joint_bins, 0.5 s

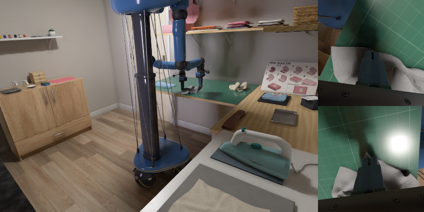R joints 1 -6 99 0 -90 -91, 413 -222 897, 6 0 -100, -100 0 -6, 2. L joints -42 6 77 0 -82 -25, 362 -43 846, 0 0 -100, 92 38 0, 2. Torso joints 840. Base. Camera -1202 -1094 1380, 70 62 -36, 65 -76 -6

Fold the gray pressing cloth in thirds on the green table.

125 128 127 128 129 131 14 130 125 131 127 127 120 0 128 128 128 128
